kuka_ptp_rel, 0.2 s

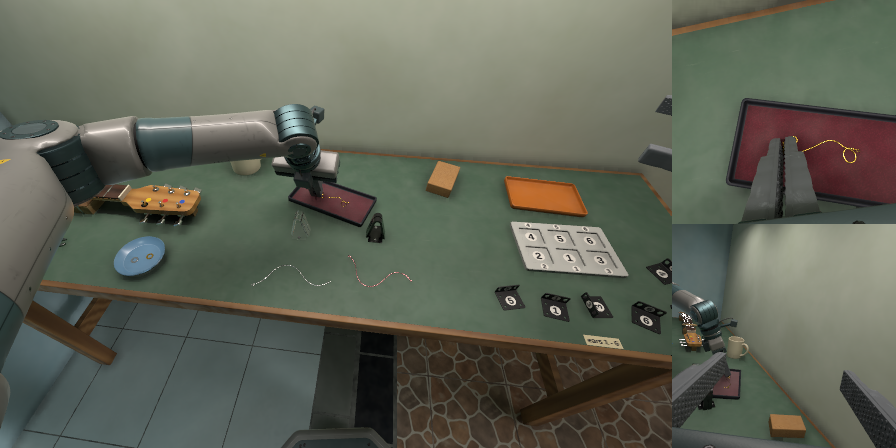R joints -4 54 44 111 123 -69 135, 501 -469 312, 65 75 -7, 76 -65 7, 128. L joints 82 22 -92 98 -121 75 67, 696 28 25, 41 -9 -91, -22 -98 0, 4. Torso joints 635. Camera 132 -5 556, 65 -2 -76, -3 -100 0

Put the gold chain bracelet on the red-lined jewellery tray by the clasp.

L: PTP_REL {A1 -0.02, A2 0.07, A3 0.00, A4 -0.06, A5 0.00, A6 -0.07, A7 -0.11}
L: GRIP(5.8)
